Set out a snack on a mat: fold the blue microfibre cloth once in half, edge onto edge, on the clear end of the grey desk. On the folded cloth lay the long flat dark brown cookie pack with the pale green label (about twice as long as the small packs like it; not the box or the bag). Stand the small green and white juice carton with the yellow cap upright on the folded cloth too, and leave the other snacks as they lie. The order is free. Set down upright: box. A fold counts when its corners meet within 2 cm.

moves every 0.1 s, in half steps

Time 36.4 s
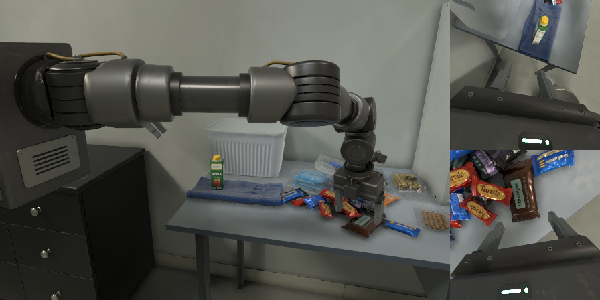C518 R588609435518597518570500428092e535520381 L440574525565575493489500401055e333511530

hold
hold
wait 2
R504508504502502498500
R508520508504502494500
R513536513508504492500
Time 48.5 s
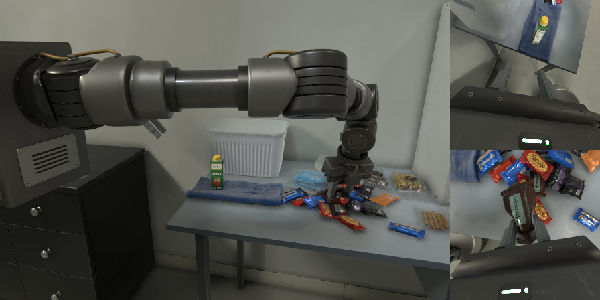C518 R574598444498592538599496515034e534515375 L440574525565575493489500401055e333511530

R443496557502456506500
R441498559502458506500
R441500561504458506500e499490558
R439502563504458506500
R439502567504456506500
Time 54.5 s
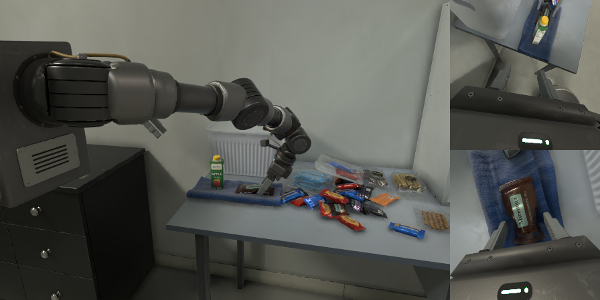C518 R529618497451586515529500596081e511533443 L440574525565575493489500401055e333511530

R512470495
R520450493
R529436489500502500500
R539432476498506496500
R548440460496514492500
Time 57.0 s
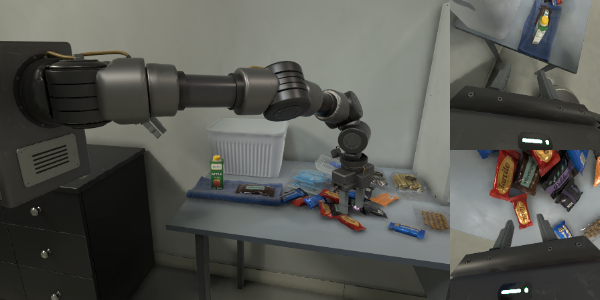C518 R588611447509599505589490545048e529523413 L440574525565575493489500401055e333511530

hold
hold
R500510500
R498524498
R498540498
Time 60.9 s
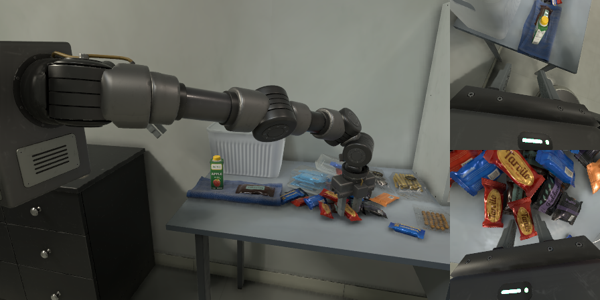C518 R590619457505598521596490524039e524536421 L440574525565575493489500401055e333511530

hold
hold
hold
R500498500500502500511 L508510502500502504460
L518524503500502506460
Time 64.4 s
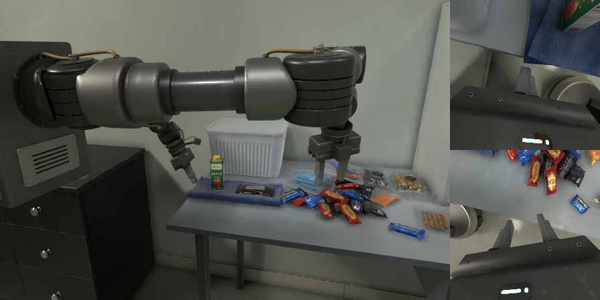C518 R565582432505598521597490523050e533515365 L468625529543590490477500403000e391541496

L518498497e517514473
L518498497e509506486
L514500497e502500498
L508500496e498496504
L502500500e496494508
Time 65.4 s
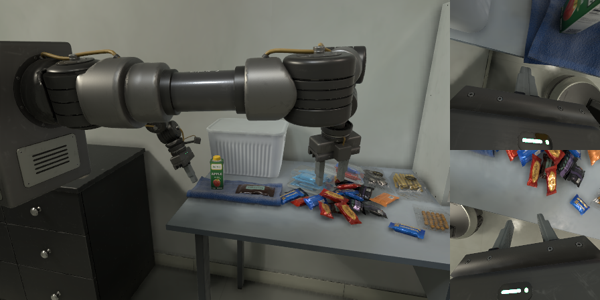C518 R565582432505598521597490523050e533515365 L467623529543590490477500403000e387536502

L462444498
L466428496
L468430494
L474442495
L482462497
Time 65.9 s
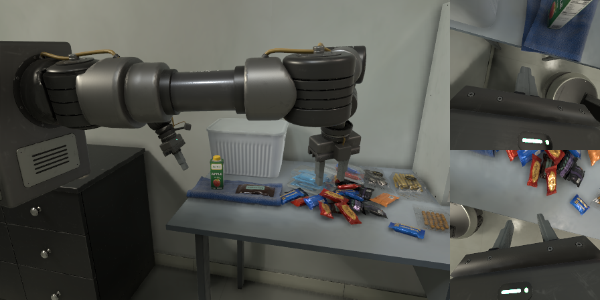C518 R565582432505598521597490523050e533515365 L459609529543590491477501403000e375520514

L492480498
hold
hold
hold
R500498500500500498540 L492492496500500500540
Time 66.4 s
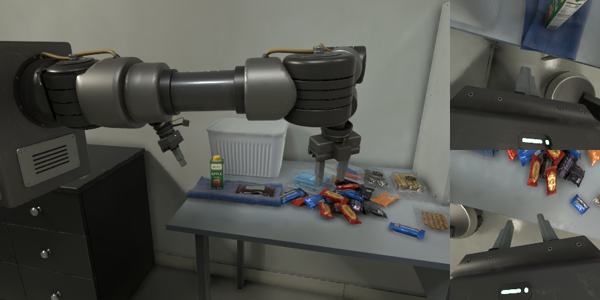C518 R565582432505598521597490523050e533515365 L458607528543590490477500403000e373518515

R500498500500500498540 L482482495500500500540
R500498498500500500540 L470464491500500500540
R498500498500500500540 L457450488500500500540
R498500500500500500531 L445436483498500500540
L437428481498500500540
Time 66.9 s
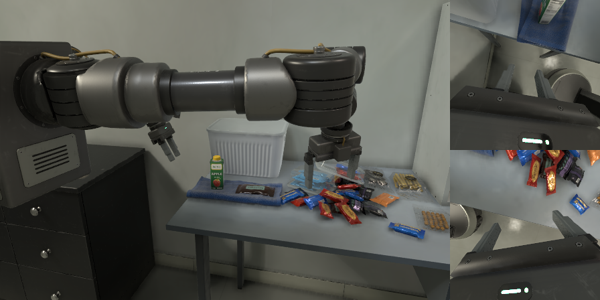C518 R565582432506598521597489523110e533515365 L449596526543590490477500403051e364509520

L433422481498500500540
L435422479500500500540
L441428481500500500538
L447440483
L461454488
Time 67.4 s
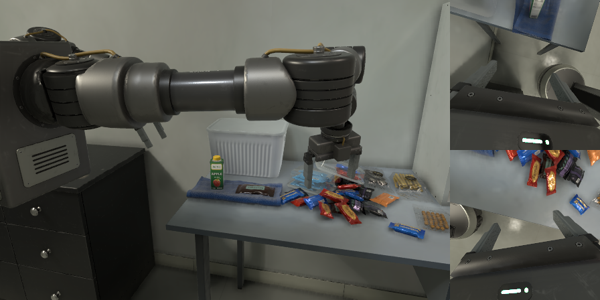C518 R565582432506598521597489523110e533515365 L435580521543590491477501403110e348495524

L474470491
L486484497
hold
hold
hold
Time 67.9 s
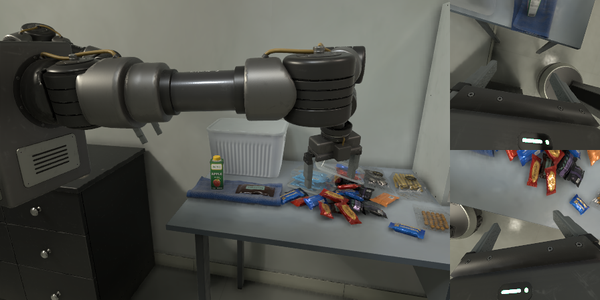C518 R565582432506598521597489523110e533515365 L432577521543590490477500403110e344492524

hold
hold
hold
hold
hold
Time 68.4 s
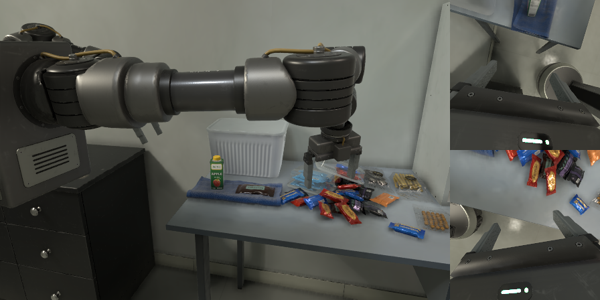C518 R565582432506598521597489523110e533515365 L432577521543590490477500403110e344492524

done
